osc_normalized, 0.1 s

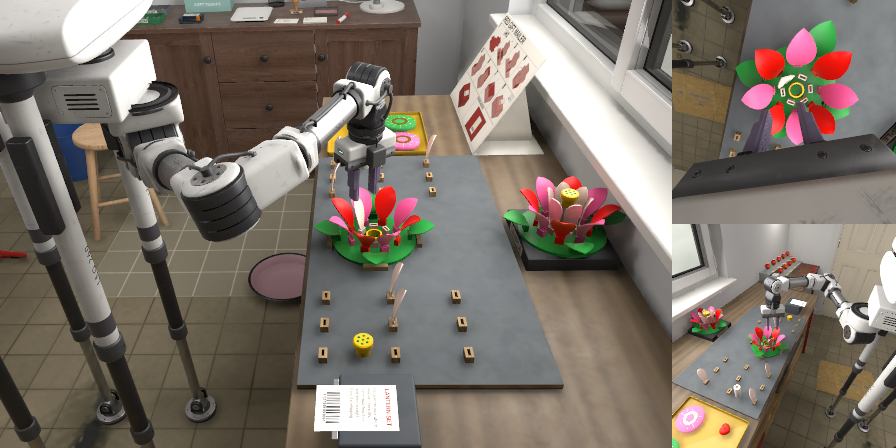R 637 9 148, -3 5 -100, 81 58 0, 35. Base. Camera 628 -945 733, -4 82 -57, 100 3 -3

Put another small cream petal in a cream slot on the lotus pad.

[0.035, -0.096, 0.000, -0.009, -0.011, -0.319, 0.36, 0.000, 0.000, 0.000]
